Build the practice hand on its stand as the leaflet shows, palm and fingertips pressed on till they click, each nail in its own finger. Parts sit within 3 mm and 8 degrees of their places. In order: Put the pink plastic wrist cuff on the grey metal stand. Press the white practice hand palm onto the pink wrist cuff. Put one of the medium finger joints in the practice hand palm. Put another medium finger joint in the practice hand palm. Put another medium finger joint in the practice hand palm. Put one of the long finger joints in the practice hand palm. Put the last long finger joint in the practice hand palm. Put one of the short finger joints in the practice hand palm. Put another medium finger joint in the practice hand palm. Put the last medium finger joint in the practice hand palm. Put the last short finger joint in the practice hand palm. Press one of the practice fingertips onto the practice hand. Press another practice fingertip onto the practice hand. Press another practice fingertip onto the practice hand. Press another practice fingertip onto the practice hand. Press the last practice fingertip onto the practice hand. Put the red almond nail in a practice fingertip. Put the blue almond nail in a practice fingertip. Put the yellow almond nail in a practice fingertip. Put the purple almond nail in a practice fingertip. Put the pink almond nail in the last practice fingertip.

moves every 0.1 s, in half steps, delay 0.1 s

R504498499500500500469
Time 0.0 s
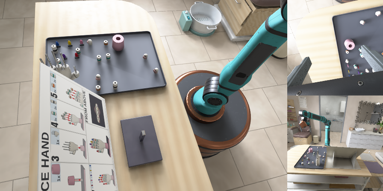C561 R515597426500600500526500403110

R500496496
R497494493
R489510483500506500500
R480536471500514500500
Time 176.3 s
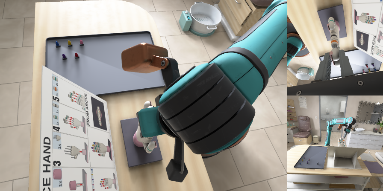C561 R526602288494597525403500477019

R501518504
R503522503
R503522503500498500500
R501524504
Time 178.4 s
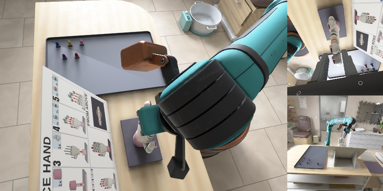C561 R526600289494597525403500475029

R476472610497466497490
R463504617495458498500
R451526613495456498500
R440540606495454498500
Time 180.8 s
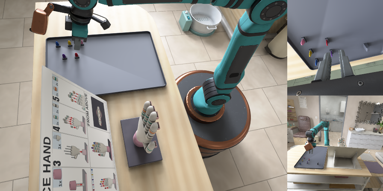C561 R459646379475597495519500402019

R487542516
R498522505
hold
R502500499
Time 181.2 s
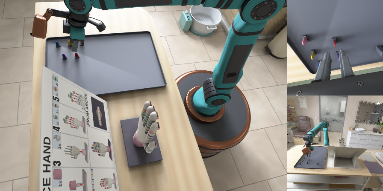C561 R455655384475597494522500403019

hold
hold
hold
hold
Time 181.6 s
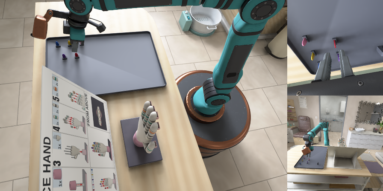C561 R455655384475597494522500402019

R503496497
R502496495
hold
hold
hold
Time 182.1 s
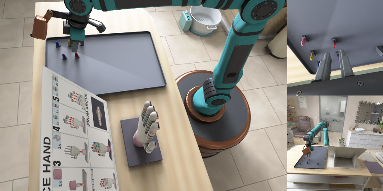C561 R455655383475597494522500402019

R502514499
R502530499
R502542499
R504540499
R504528499
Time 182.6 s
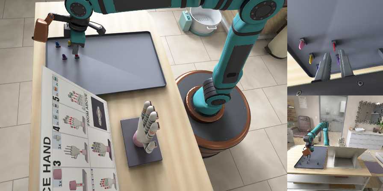C561 R455660383475597494522500402019

R504518499
R502508499
hold
hold
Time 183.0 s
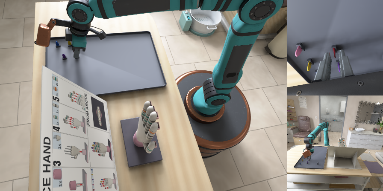C561 R455663383475597494522500402019

R502498499498500501482
hold
hold
hold
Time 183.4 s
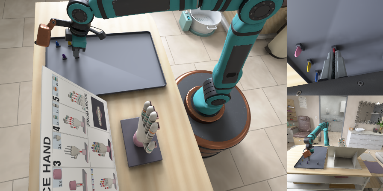C561 R455664383475597494522499402002

R502496499
R502492499
R502486499
R502480499
R502470499
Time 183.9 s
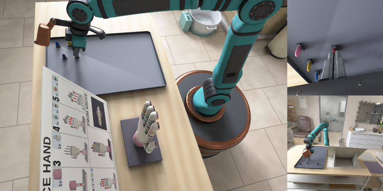C561 R455663383475597494522499402001

R502458499
R508436488
R519414471
R533404447502504499500
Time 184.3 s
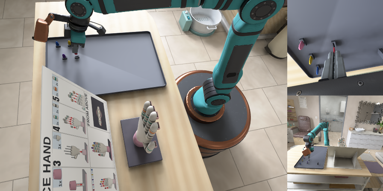C561 R455657383475597494522499402001

R546404425501510497500
R552416407500518494500
R558424401499528492500
R561432397499538492500
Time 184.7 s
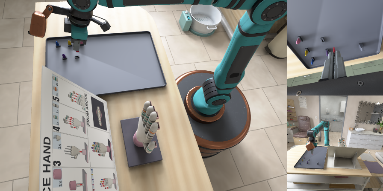C561 R461641372476597495517500401001

R563438395499542492500
R565440394497544493500
R564444392498546494500
R564448392498546494500
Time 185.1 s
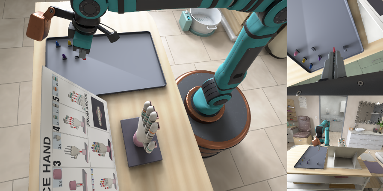C561 R472630354479598500494499400001

R566448392500546496500
R566448392500546496500
R566450392500546496500
R566450392501546497500
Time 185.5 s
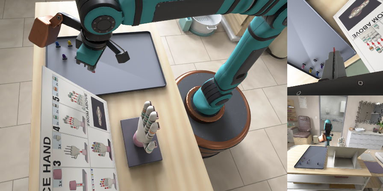C561 R483622336483598505467499406001

R566450392501546497500
R566450392502544499500
R566450392502544499500
R566452392502546499500
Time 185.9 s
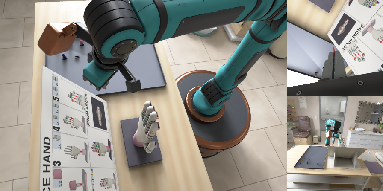C561 R494614317486598510442500418001

R568452393502546499500
R569454395502546499500
R572454396502544499500
R573456399503544501500
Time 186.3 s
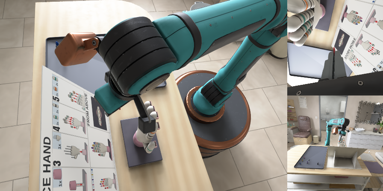C561 R505606299489598515422501437001

R573462406503542503500
R572472425505538502500
R569484450504532500500
R562510478504526500500
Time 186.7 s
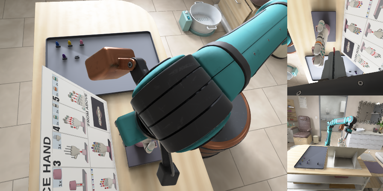C561 R518599282491598520409500459001

R556542502503524501500
R546566515503520501500
R534578515503516501500
R519572510
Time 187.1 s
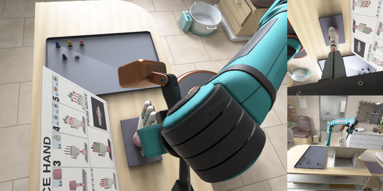C561 R528606281493597524403500474001

R508558505
R504534505500502500500
hold
R501504502
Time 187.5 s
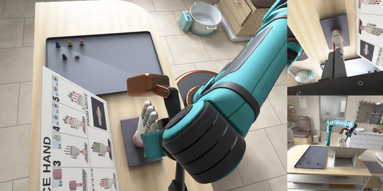C561 R530616281494597525403500477001

hold
hold
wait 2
R500496506
hold
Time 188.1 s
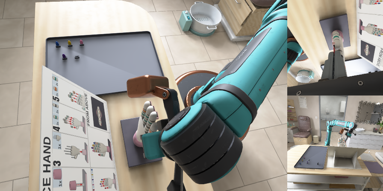C561 R530616281494597525403500477001

hold
hold
hold
R501500502
R501504502
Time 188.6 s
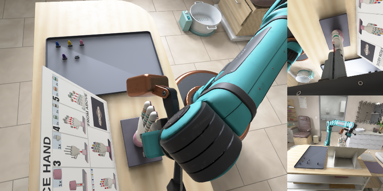C561 R529616282494597525403500477001

R501508504
R503510503
R503510503500498500500
R503510501
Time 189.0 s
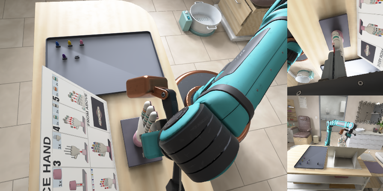C561 R529618282494597525403500477001

R501510502
R501510504
R501506504
hold
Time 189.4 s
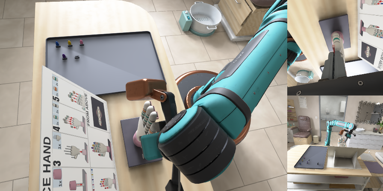C561 R529620282494597525403500477001

hold
hold
R501498502500500500517
hold
hold
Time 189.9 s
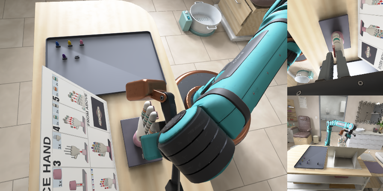C561 R529620282494597525403500477018

hold
R501486504
R501466502
R488448492
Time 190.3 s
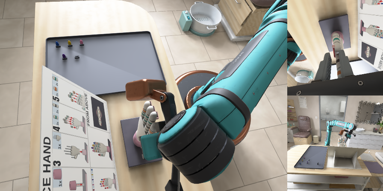C561 R529619282494597525403500477018

R469440475
R449448468
R437464475
R427482504498498501500
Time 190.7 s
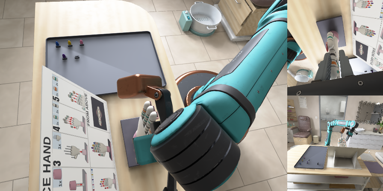C561 R524611277494597525403500477018

R416496543497494499500
R410504577494486496500
R411510598491476493500
R415512607490466491500
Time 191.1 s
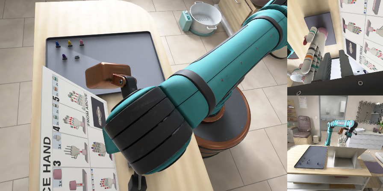C561 R509610284495597523404502472018

R419512612490460491500
R422514615492456490500
R423516617493456492500
R425516618495456493500
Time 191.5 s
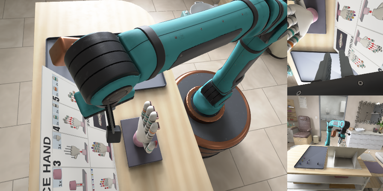C561 R493613305497599516415506447018

R426514620496454495500
R426514620496454495500
R426514620496454495500
R428516620496454495500
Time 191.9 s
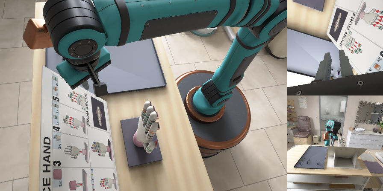C561 R482616322497599512430507429018

R427516618496454495500
R428516620496454495500
R428516620496456495500
R428516620494456496500
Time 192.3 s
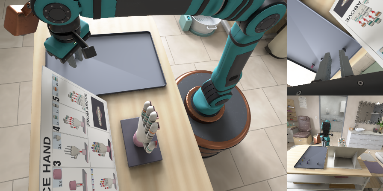C561 R469619342498600509452507412018

R427516618495454498500
R427518618495454498500
R428524615495454498500
R428530613495456498500
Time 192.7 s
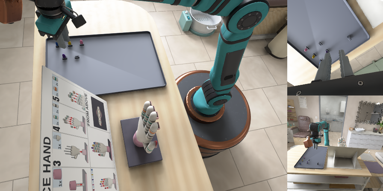C561 R456622362498600505478504403018

R429538613495456498500
R432546609496456500500
R437560603496456500500
R442574595497462499500
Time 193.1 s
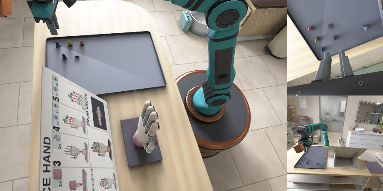C561 R443629381499600501505501400018

R450590581497470499500
R461598562499482498500
R476594539500490500500
R489578521
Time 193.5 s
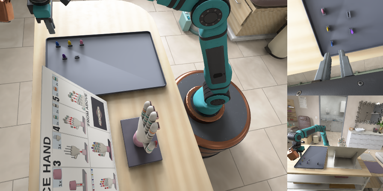C561 R434645395500600499521499402018

R497556510
R501534502
R502516499
hold
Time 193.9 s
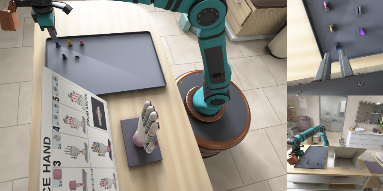C561 R433655397500600500522500403018

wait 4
R504496494
hold
hold
hold
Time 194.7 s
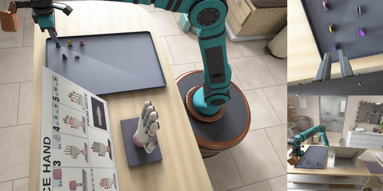C561 R433655396500600500522500403018

hold
R502514499
R502532499
R502542499
R501538497
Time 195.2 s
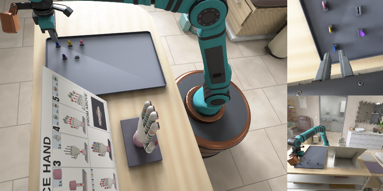C561 R433658396500600500522500403018

R503526497
R501518497
R502508499
hold
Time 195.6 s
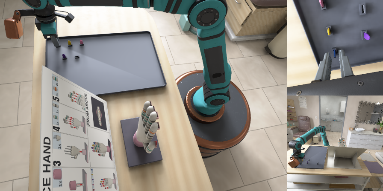C561 R433663396500600500522500403018

hold
R502496499501500502482
hold
hold
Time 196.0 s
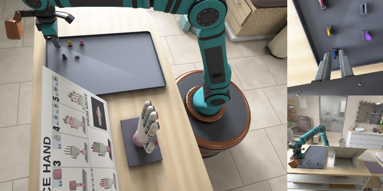C561 R433664396500600500522500403010

hold
hold
R504494499
R504488499
R504482499
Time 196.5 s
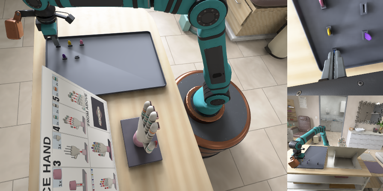C561 R433664396499600500522500403001

R502476499
R504464499
R505448496
R515426484500504500500
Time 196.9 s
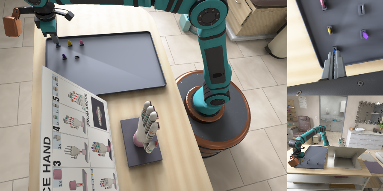C561 R433660396499600500522500403001

R529408470500508500500
R546402452500520500500
R558408444500530500500
R566420436500540500500
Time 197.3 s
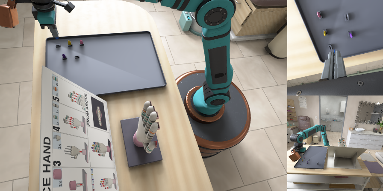C561 R438645391499600500515500401001

R567430434500544500500
R570440431499546498500
R569446429499546498500
R571448428500546500500
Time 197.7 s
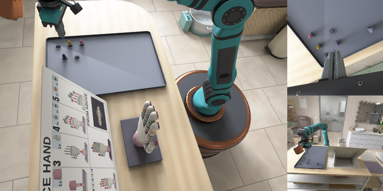C561 R450634380500600500490500401001

R573450427500546500500
R575454427500544500500
R574456425500544500500
R576460424500544500500
